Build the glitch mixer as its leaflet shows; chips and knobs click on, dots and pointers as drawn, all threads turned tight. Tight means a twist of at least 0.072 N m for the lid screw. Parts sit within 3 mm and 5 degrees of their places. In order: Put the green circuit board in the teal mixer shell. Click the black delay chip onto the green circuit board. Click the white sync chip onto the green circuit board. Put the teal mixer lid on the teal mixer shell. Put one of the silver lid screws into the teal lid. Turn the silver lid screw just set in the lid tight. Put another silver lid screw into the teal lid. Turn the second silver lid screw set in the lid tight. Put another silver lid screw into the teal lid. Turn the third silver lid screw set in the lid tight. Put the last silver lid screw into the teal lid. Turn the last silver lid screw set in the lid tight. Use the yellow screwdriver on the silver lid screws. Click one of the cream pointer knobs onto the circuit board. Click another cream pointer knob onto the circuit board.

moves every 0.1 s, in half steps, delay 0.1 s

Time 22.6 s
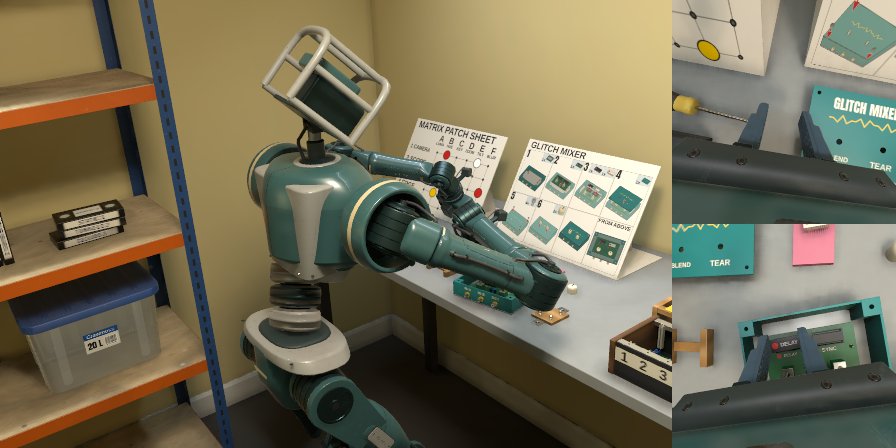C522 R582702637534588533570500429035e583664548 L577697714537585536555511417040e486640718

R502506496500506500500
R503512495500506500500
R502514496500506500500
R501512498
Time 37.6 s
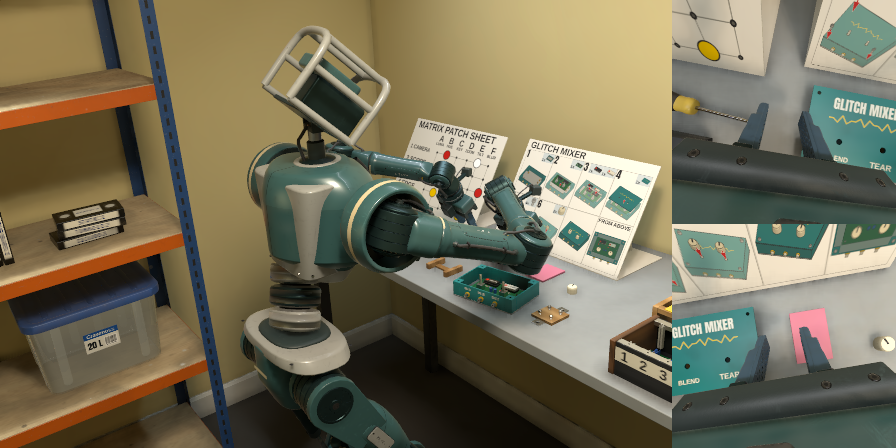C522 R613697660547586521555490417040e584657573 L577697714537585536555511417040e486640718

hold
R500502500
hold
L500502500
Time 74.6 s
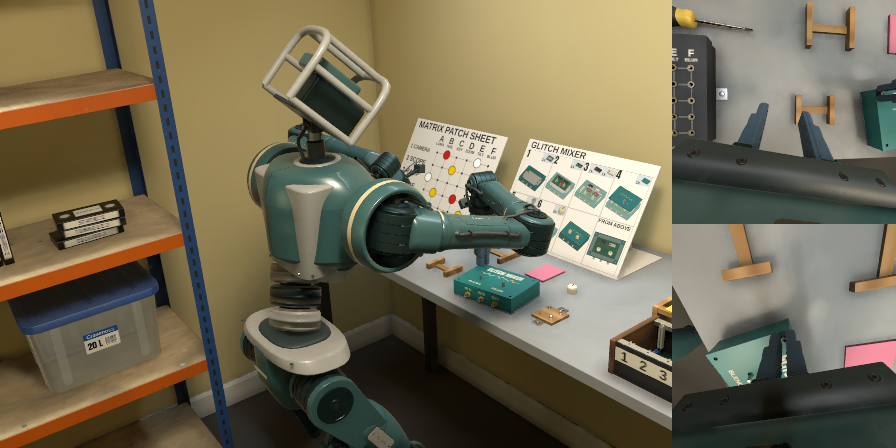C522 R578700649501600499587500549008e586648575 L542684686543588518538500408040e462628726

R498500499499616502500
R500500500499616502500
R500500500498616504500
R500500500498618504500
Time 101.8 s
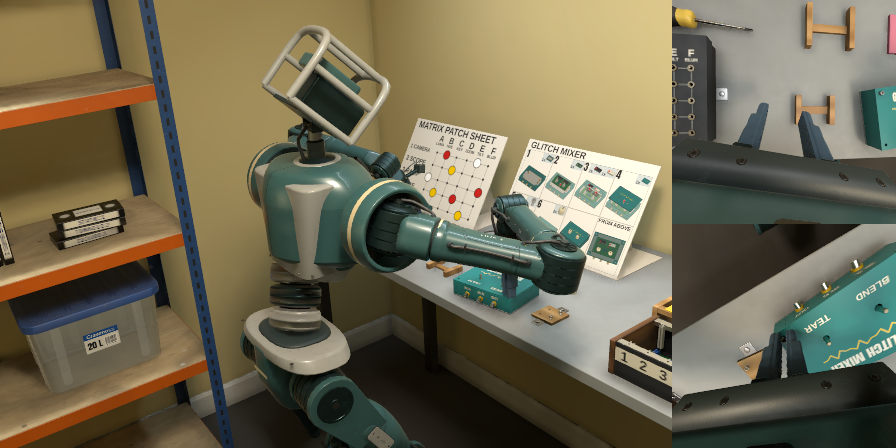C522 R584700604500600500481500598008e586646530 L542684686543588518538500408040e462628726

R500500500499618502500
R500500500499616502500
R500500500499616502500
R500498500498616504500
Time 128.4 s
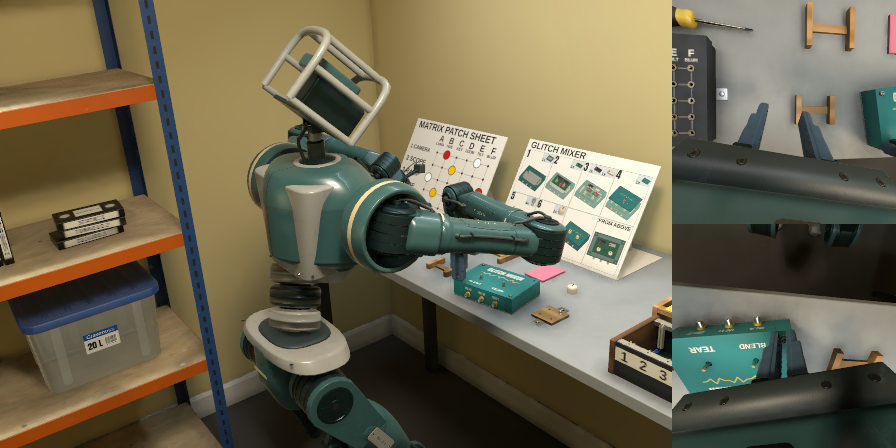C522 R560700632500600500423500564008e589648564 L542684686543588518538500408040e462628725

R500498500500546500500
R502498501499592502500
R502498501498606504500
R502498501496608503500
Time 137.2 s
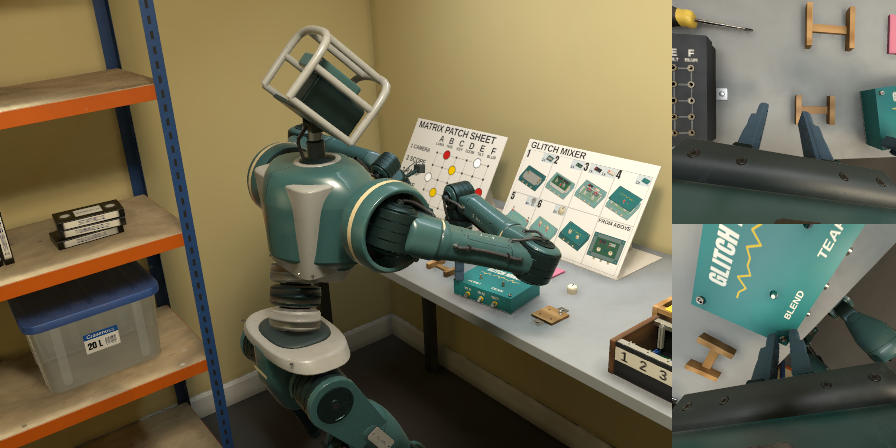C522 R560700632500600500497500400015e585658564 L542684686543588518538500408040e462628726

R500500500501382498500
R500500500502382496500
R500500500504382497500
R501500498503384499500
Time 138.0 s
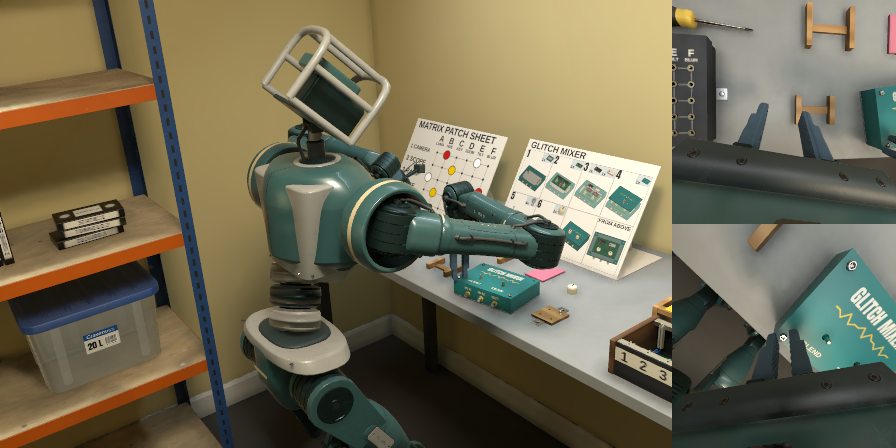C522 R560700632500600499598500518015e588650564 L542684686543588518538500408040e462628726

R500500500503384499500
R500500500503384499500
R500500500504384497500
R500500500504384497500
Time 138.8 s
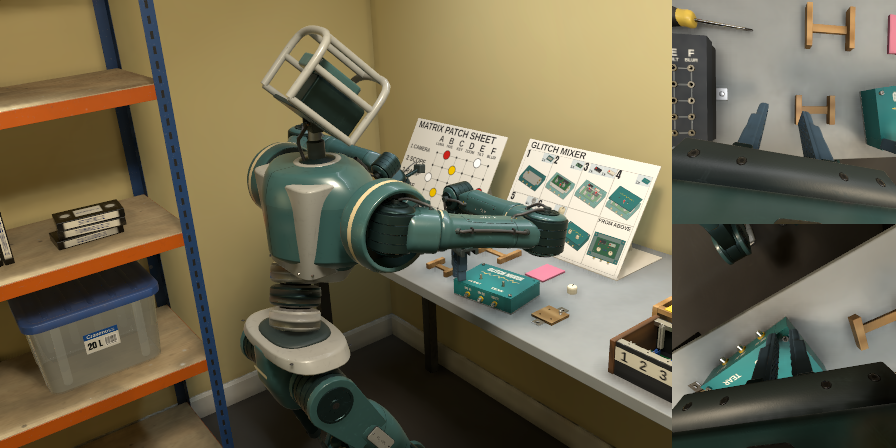C522 R560700632500600500461500592015e589644564 L542684686543588518538500408040e462628726

R498500499501382498500
R500500500502384496500
R500500500504384497500
R500500500501400498485
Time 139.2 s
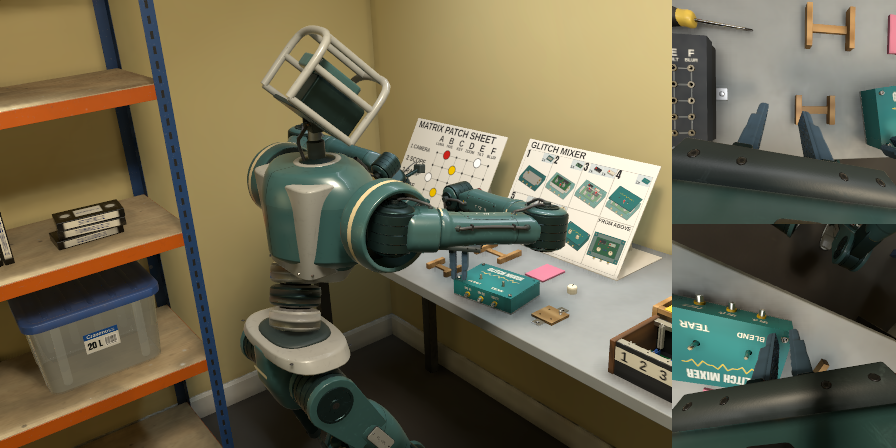C522 R560700632500600501404500527015e590641564 L542684686543588518538500408040e462628726

R500500500500482500500
R500500500499570502500
R500500500499608502500
R502500501497616501500e499506502
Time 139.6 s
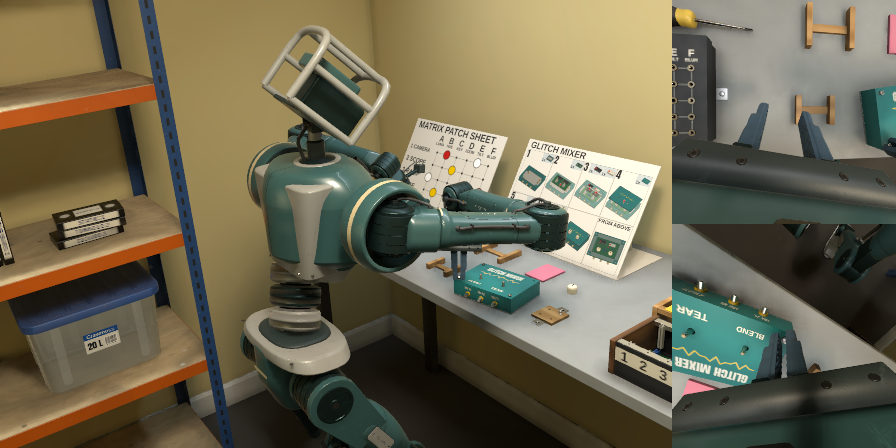C522 R560700632500600501406500534007e590641564 L542684686543588518538500408040e462628725

R503500499496618503500
R503500499499618502500
R500500500499618502500
R500500500497616501500
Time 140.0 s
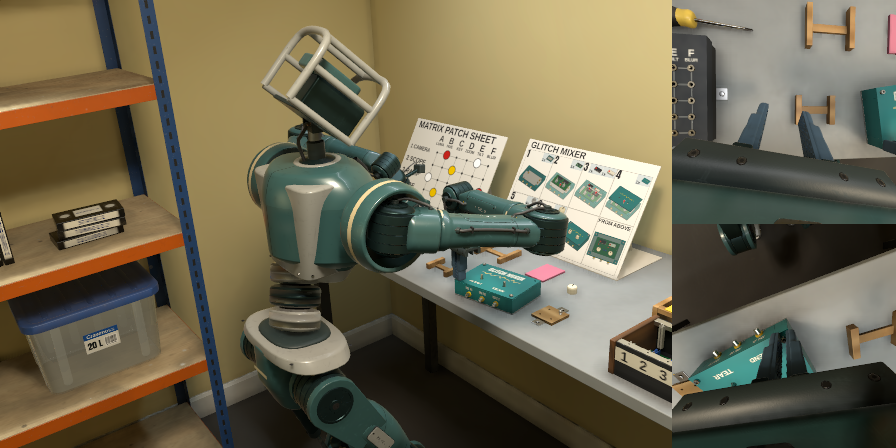C522 R560700632501600500467500594007e589643564 L542684686543588518538500408040e462628725

R500500500496616503500
R500500500498616504500
R501500498499616502500
R501500498497616501500
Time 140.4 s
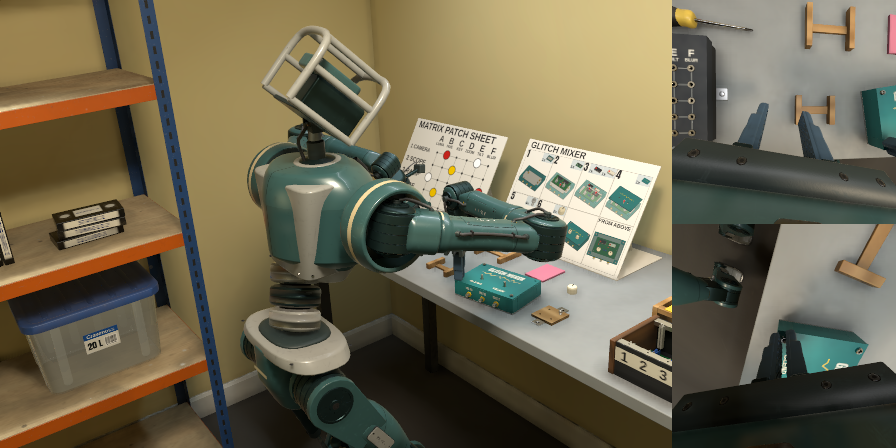C522 R560700632500600500553500585007e589646564 L542684686543588518538500408040e462628726

R500500500497618501500
R500500500498618504500
R498500499498616504500e497508501
R498500499496616503500
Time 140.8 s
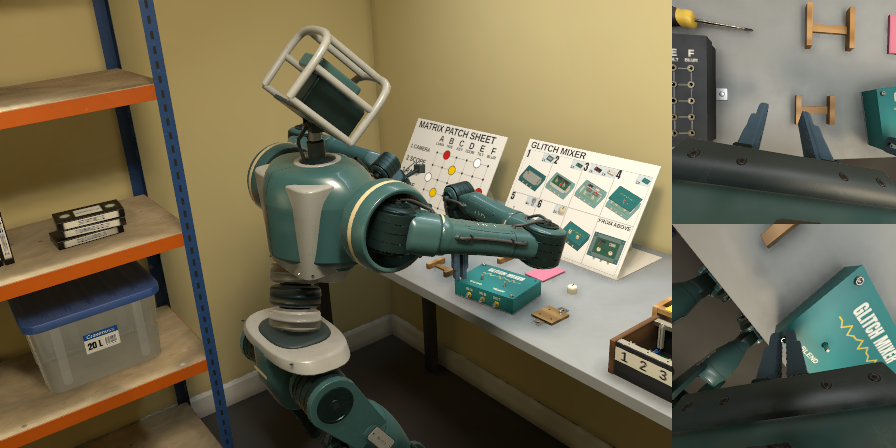C522 R560700632500600500599500511007e588650564 L542684686543588518538500408040e462628726

R497500501497616501500
R499498502499616502500
R499498502499618502500
R500498500498618504500
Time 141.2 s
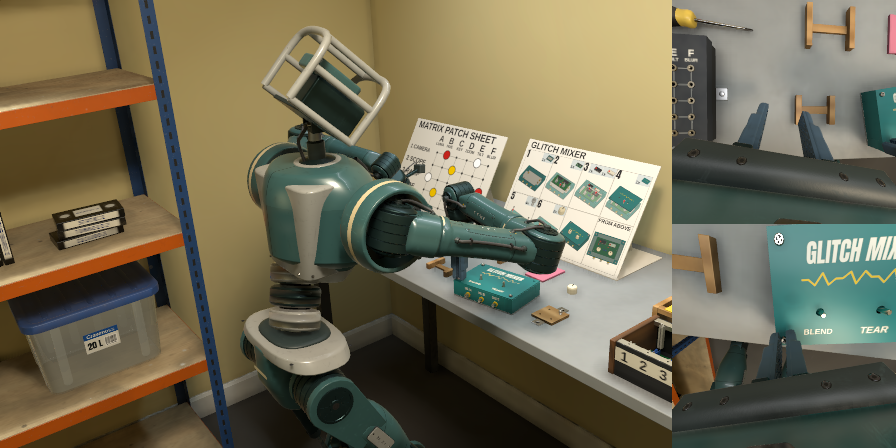C522 R560700632500600500571500430007e587652564 L542684686543588518538500408040e462628725

R500498500498616504500
R500498500497616501500
R500498500497618501500
R500498500498616504500
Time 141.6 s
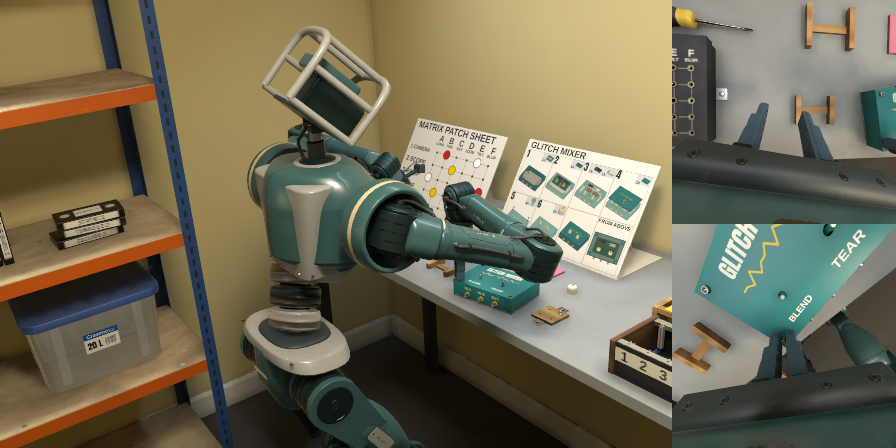C522 R560700632500600500490500401007e586657563 L542684686543588518538500408040e462628726

R500498500498616504500
R499498502499600502510
R499500502500518500508
R500500500500428500500
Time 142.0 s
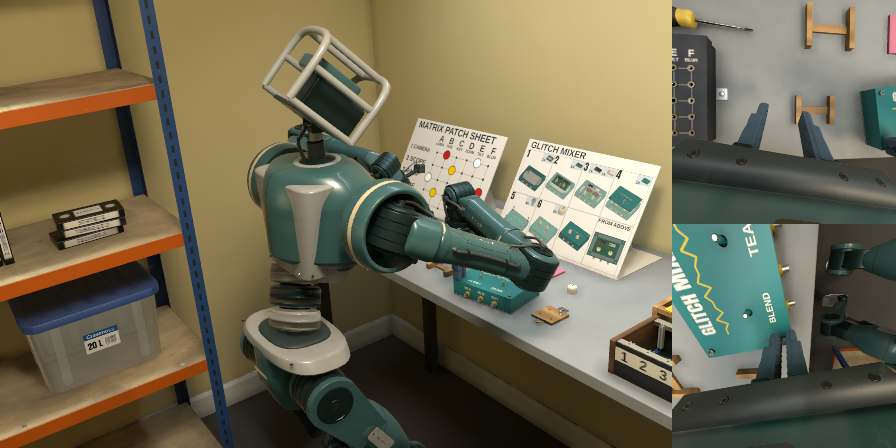C522 R560700632500600501425501434013e584662563 L542684686543588518538500408040e462628726

R501500498501390498500
R500500500501384498500
R498500499502382496500
R498500499504382497500
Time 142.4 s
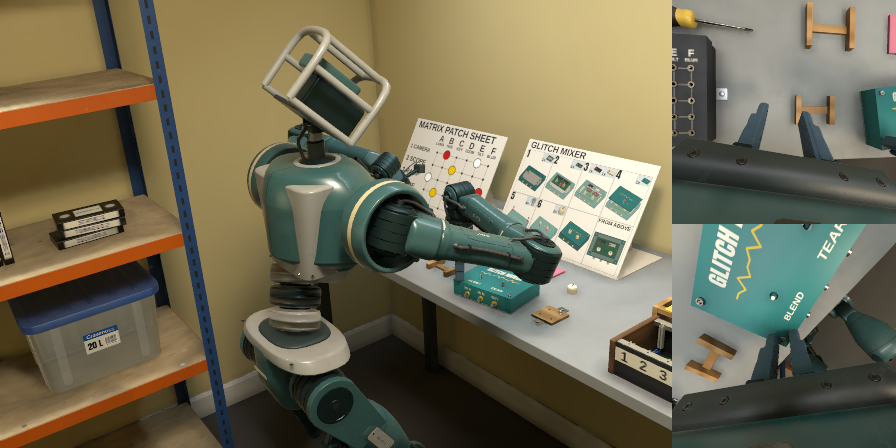C522 R560700632500600500497500400015e585658564 L542684686543588518538500408040e462628725

R501500498503384499500
R500500500501384498500
R500500500501384498500
R500500500503382499500
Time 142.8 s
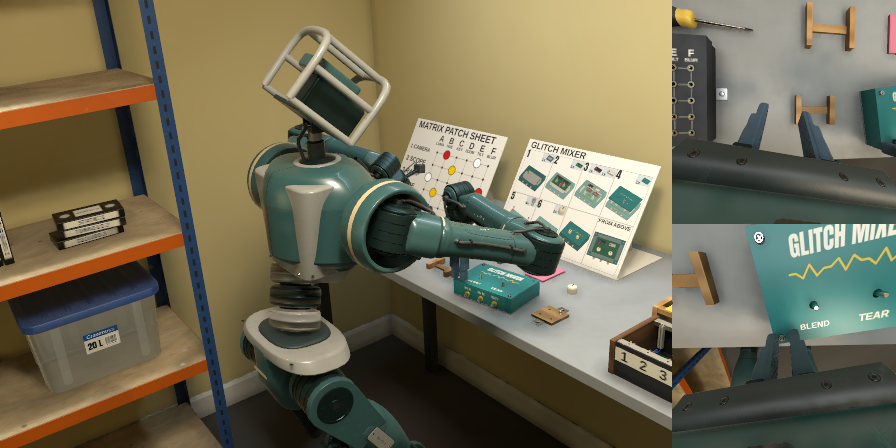C522 R560700632500600499576500435015e587653564 L542684686543588518538500408040e462628725

R500500500503384499500
R500500500504384497500
R500500500504382497500
R500500500501382498500
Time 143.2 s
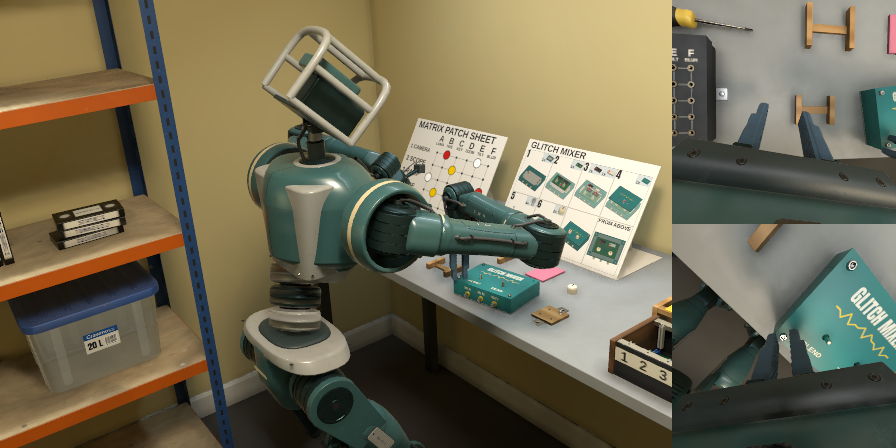C522 R560700632500600500598500518015e588650564 L542684686543588518538500408040e462628726

R500500500501382498500
R500500500503382499500
R500500500503384499500
R500500500503384499500
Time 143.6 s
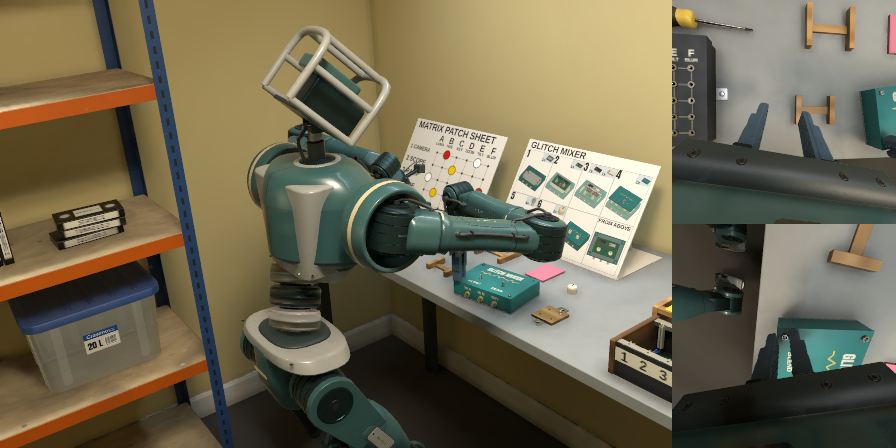C522 R560700632500600500547500588015e589646564 L542684686543588518538500408040e462628726

R500500500502384496500
R500500500502384496500
R500500500503382499500
R500500500501384498500
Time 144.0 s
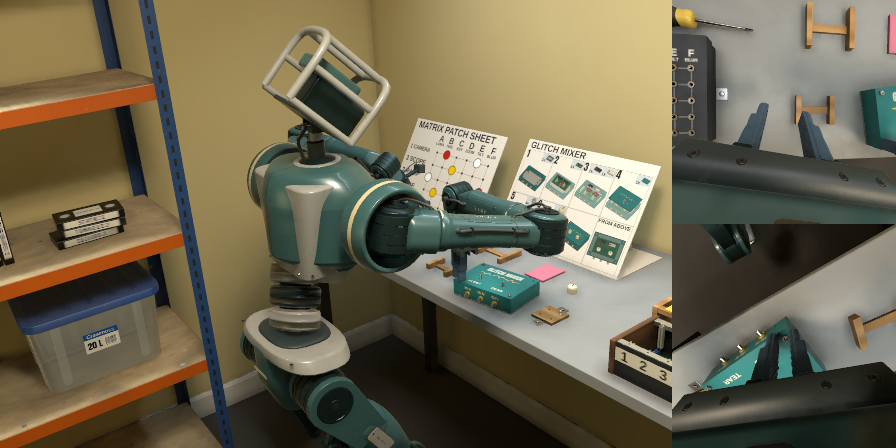C522 R560700632501600500461500592015e589643564 L542684686543588518538500408040e462628725

R500500500501384498500
R500500500503384499500
R500500500503384499500
R498500499501390498500
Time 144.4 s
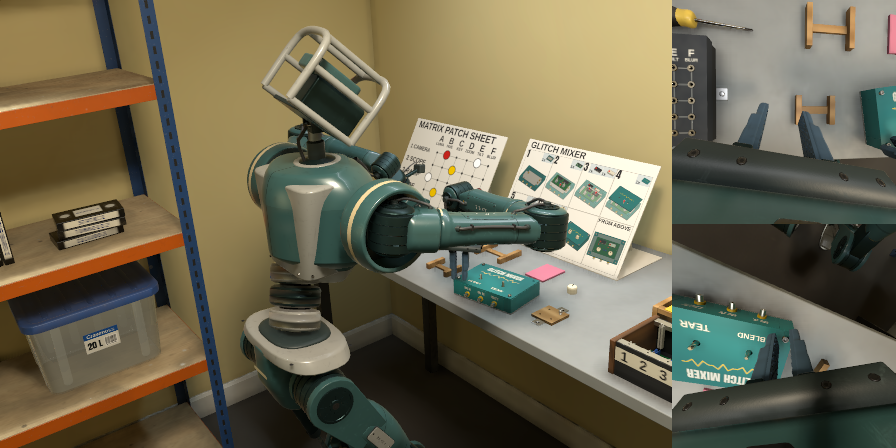C522 R560700632500600501404500527015e590641564 L542684686543588518538500408040e462628725

R500500500501432498500
R500500500500478500500
hold
R500500500500500500500
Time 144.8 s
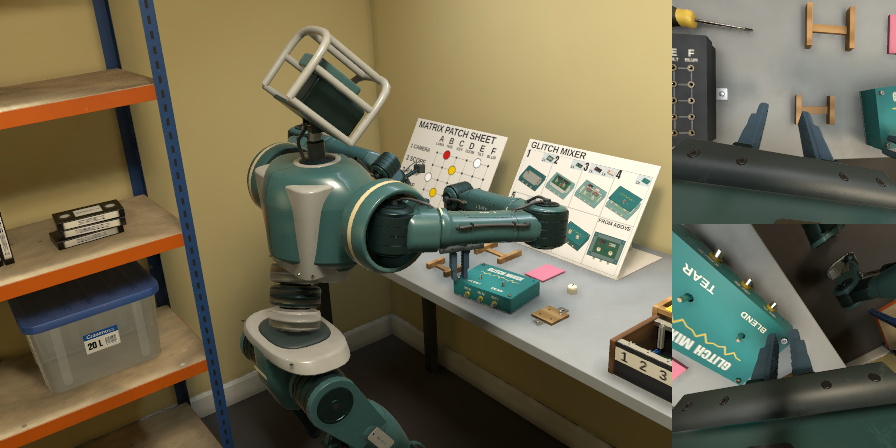C522 R560700632500600500401500486015e590640564 L542684686543588518538500408040e462628725

hold
R500500500500508500485
R501500503500550500500
R503500504497594501500
R501500503497612501500
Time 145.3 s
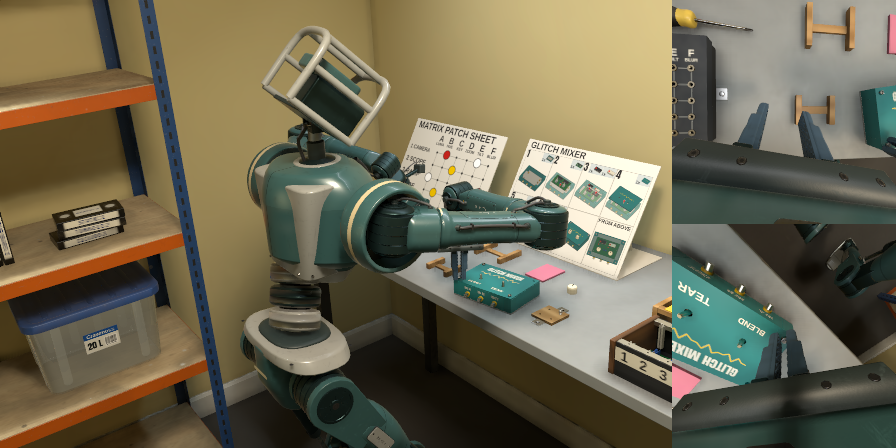C522 R560700632500600500401500513008e590640564 L542684686543588518538500408040e462628725

R500500500499616502500e498506499
R500500500499616502500
R502500501499616502500
R502500501497618501500
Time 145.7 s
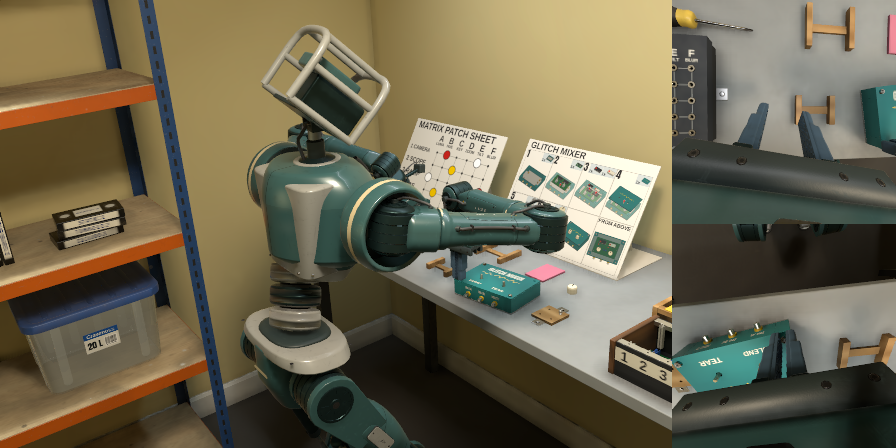C522 R560700633500600500447500584007e589642565 L542684686543588518538500408040e462628726

R501500498496618503500
R501500498498618504500
R500500500499616502500
R500500500497616501500
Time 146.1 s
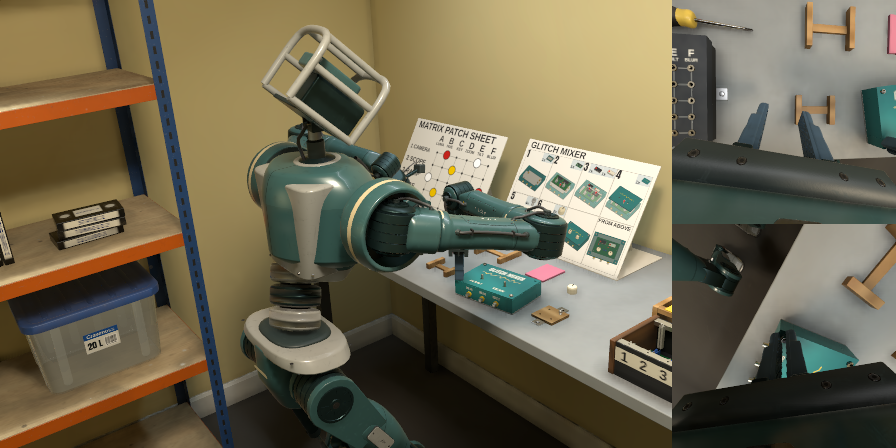C522 R560700633500600500533500594007e589645564 L542684686543588518538500408040e462628725

R500500500496616503500
R500500500496616503500e500506500
R498498499497616501500
R498498499499618502500
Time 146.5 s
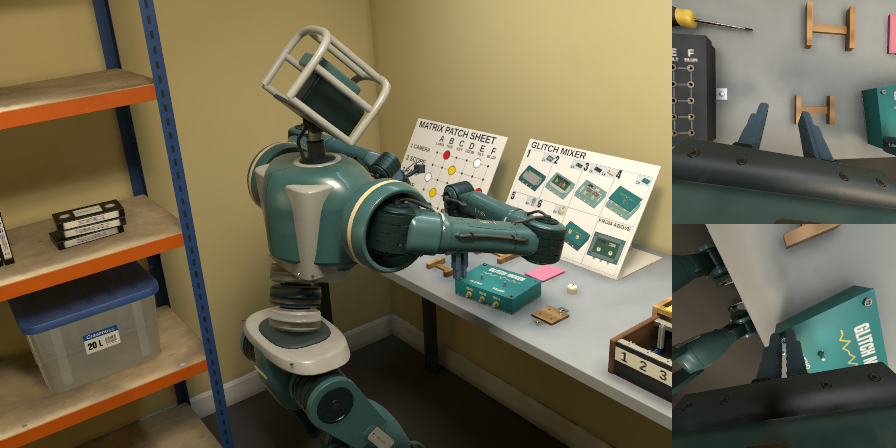C522 R560700633500600499594500533007e588648564 L542684686543588518538500408040e462628725

R500498500499616502500
R500498500498616504500
R499498502498618504500
R499498502498618504500
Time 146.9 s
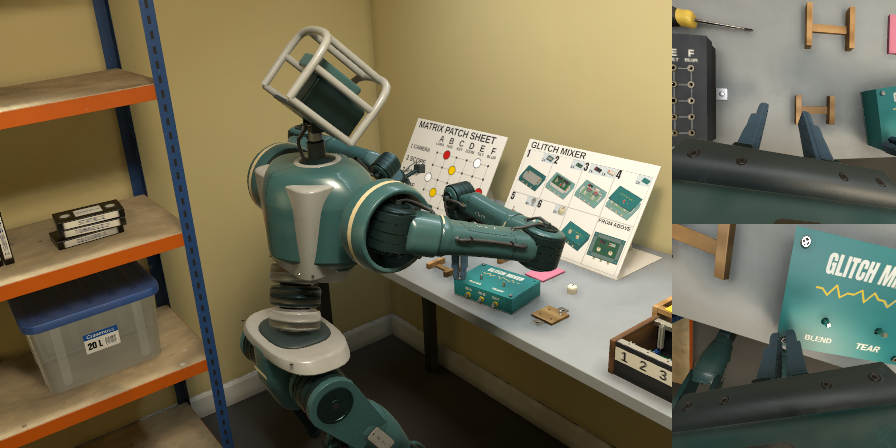C522 R560700633500600500585500448007e588651564 L542684686543588518538500408040e462628725

R500498500497616501500
R500498500497616501500
R500498500498618504500
R498498499498618504500
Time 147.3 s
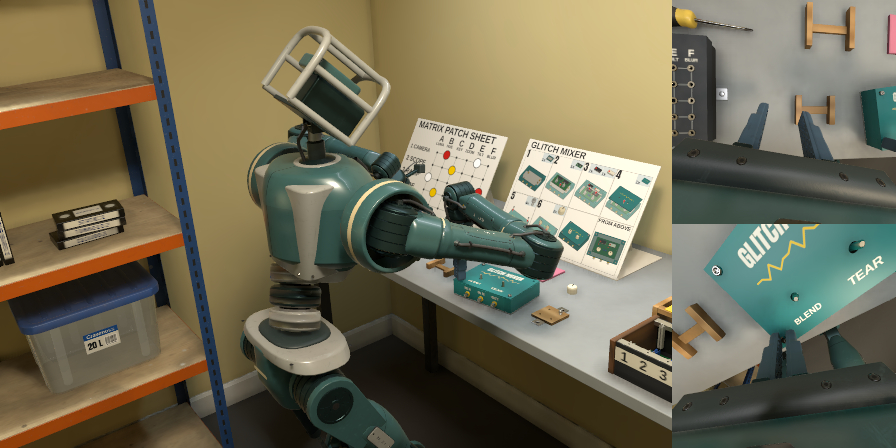C522 R560700633500600500512500401007e586655564 L542684686543588518538500408040e462628726

R500498500497616501500
R499498502496614503500
R499498502498600504510
R500500500500520500508
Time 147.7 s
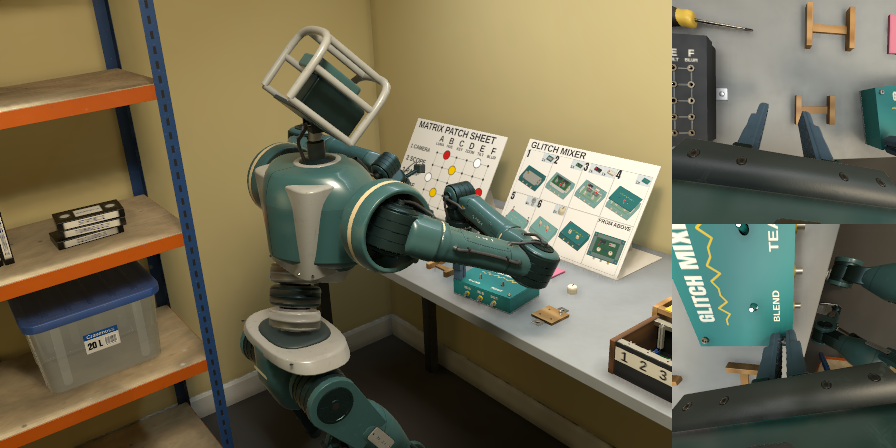C522 R560700633500600500432500427007e584660564 L542684686543588518538500408040e462628726

R500498500501434498500
R499500497501394498500
R499500497503386499500
R500500500503386499500
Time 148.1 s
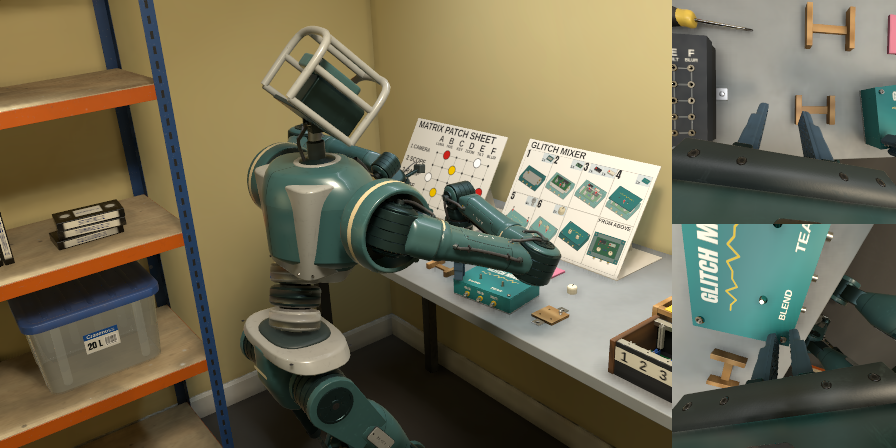C522 R560700633500600500473500404015e585659564 L542684686543588518538500408040e462628726

R500500500501388498500
R500502500502388496500
R500500500504386497500
R500500500503388499500
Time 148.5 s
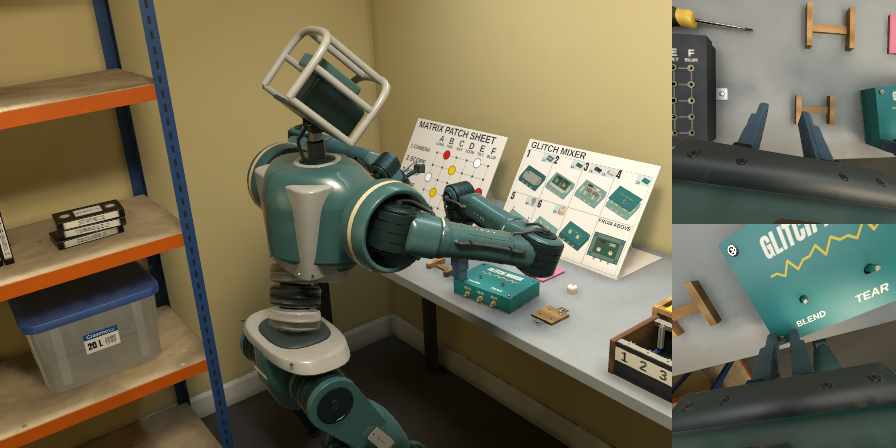C522 R560700633500600500555500417015e587654564 L542684686543588518538500408040e462628725

R500500500501388498500
R500500500501388498500
R500500500503388499500
R500500500503388499500
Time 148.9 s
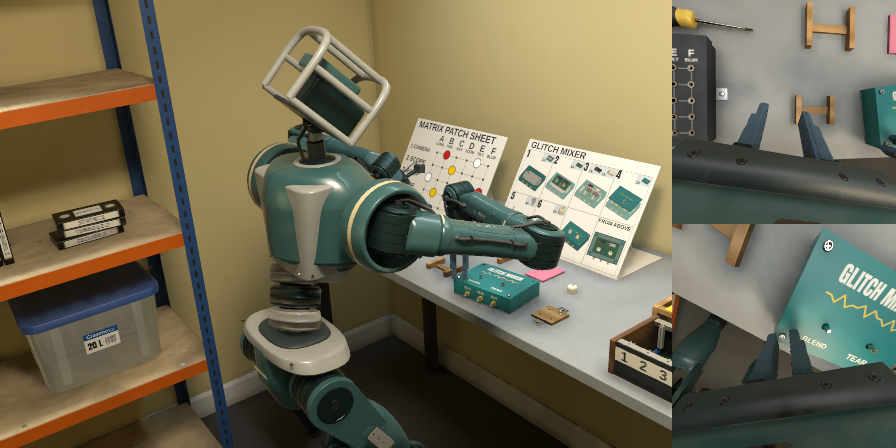C522 R560700633500600499599500488015e588650564 L542684686543588518538500408040e462628726

R500500500504388497500
R498500499504386497500
R501500498501388498500
R500500500501388498500
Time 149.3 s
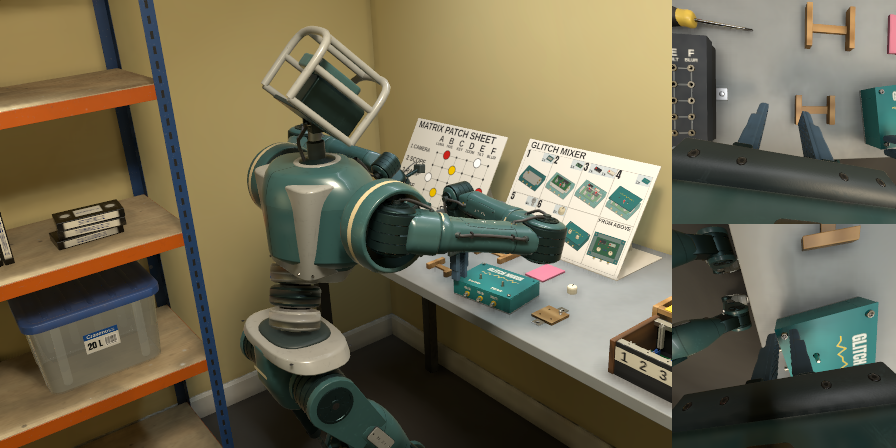C522 R560700633500600500574500568015e589647564 L542684686543588518538500408040e462628726

R499500502503388499500
R500498500503388499500
R501500498501388498500
R500500500501388498500
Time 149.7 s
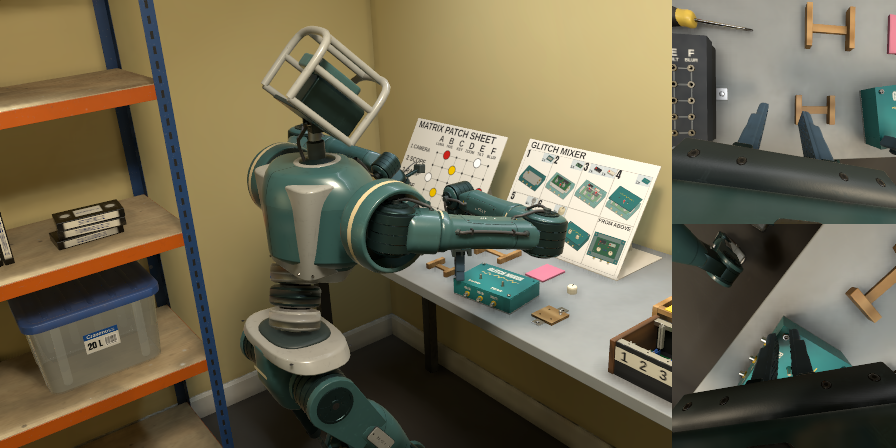C522 R560700633500600500497500600015e589644564 L542684686543588518538500408040e462628725

R498500499503388499500
R500500500503386499500
R500500500502386496500
R499500502502388496500
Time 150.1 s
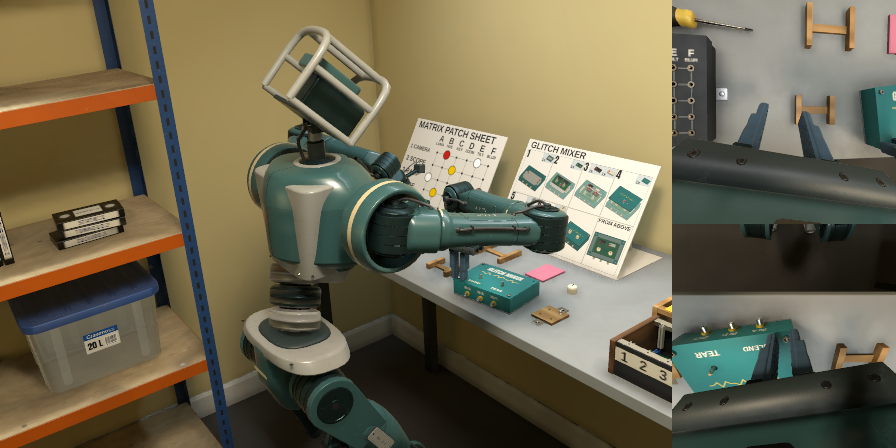C522 R560700633500600500422500562015e590642564 L542684686543588518538500408040e462628725

R500500500501396498500
R500500500500436500500
R500502500500486500485
R500502500500544500500
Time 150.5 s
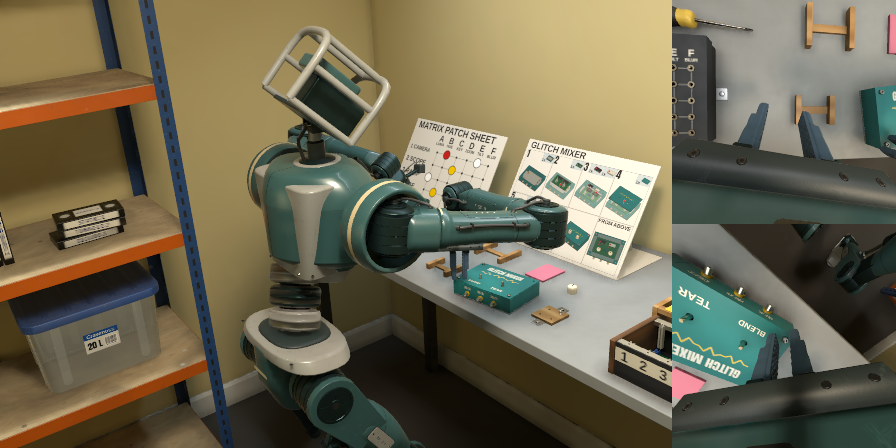C522 R560700633500600500400500508015e590640565 L542684686543588518538500408040e462628725

R500500500499590502500
R503500499499610502500
R503500499499614502500e499506497
R500500500497614501500
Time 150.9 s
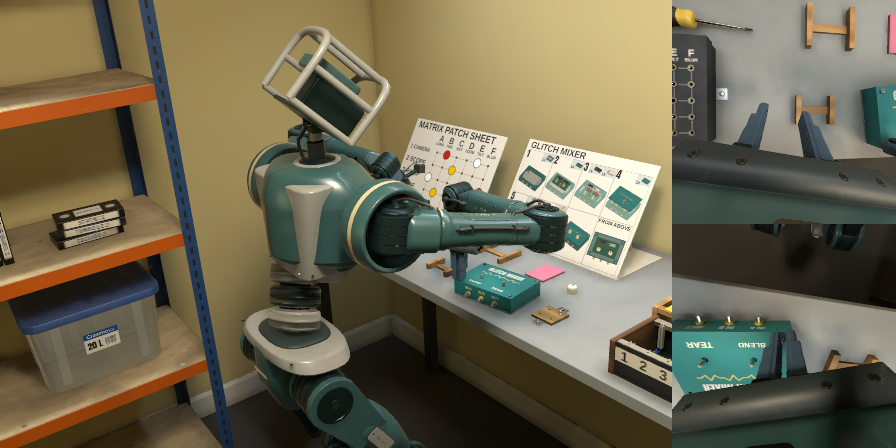C522 R560700633501600500426500568007e590642565 L542684686543588518538500408040e462628726

R500500500496612503500
R500500500498612504500
R501500498499612502500
R501500498497612501500
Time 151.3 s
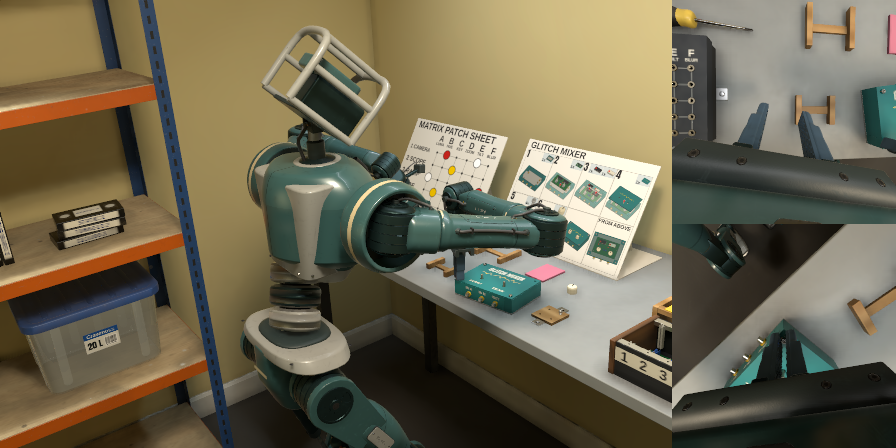C522 R560700633500600500504500600007e589644565 L542684686543588518538500408040e462628725

R500498500497612501500
R500498500497612501500
R500498500499612502500
R500498500499612502500
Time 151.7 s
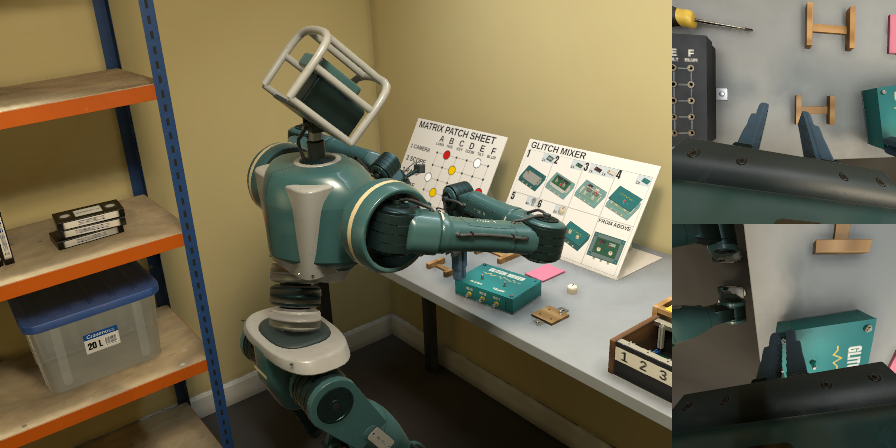C522 R560700633501600500578500562007e589647564 L542684686543588518538500408040e462628726

R500498500498614504500
R499498502498612504500e498508499
R497498501499612502500
R497498501497612501500
